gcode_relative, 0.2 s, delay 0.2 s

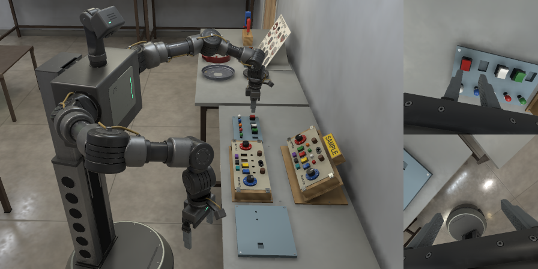R 535 -404 179, 0 0 -100, -32 -95 0, 110. L 575 572 87, 0 0 -100, 22 -98 0, 30. Camera 738 -1207 1069, -20 82 -54, 97 24 0

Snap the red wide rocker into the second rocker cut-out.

T2 G91 G1 X-0.3 Y0.6 Z-6.0
